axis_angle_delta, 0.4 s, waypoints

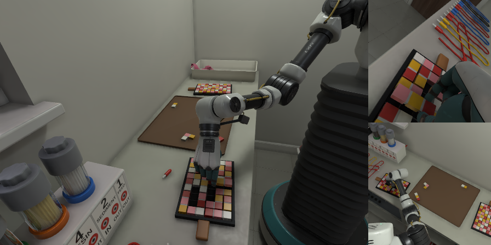R 622 -253 43, 0 5 -100, 82 57 3, 8, tips 15 31 124, 15 62 125, 7 45 63, -10 43 56, -22 42 51. Base. Camera 958 9 526, -56 -64 -53, -72 69 -7

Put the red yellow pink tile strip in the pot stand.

position: -0.1 0.0 -1.5; rotation: 0.21 -0.42 0.88 0.5; gripper: 0.0; thumb: 0.1 1.1 -0.3; index: 0.1 -1.1 -0.3; middle: 0.0 0.0 0.0; ring: 0.0 0.0 0.0; little: 0.1 -0.1 0.1
base: 0.0 0.0 0.0
